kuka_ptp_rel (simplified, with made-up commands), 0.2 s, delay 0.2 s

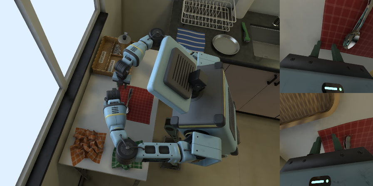R joints 130 32 -97 97 -86 86 -25, 537 -142 21, 1 -1 -100, -100 1 -1, 36. L joints 129 19 -97 90 95 -85 -21, 536 55 19, 0 0 -100, -100 1 0, 35. Torso joints 310. Base. Camera 369 554 1183, 3 -50 -87, -98 -19 7

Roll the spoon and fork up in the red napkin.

R: PTP_REL {A1 -0.39, A2 0.00, A3 -0.20, A4 -0.01, A5 -0.35, A6 -0.35, A7 0.00}
L: PTP_REL {A1 -0.27, A2 0.02, A3 -0.34, A4 0.01, A5 -0.22, A6 0.42, A7 -0.02}
